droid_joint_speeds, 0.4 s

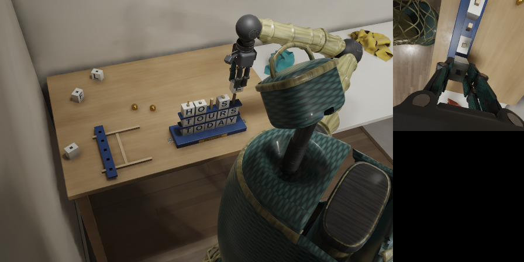R joints 119 85 92 137 -65 -108 -2, 423 -381 264, 0 0 -100, 85 -53 0, 31. Torso joints 592. Base. Camera -58 623 1178, 36 -56 -75, -80 -60 6

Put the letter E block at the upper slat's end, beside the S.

[-0.04, 0.03, -0.05, 0.03, -0.07, 0.05, -0.02, 0.82, 0.000, 0.000, 0.000, 0.000]
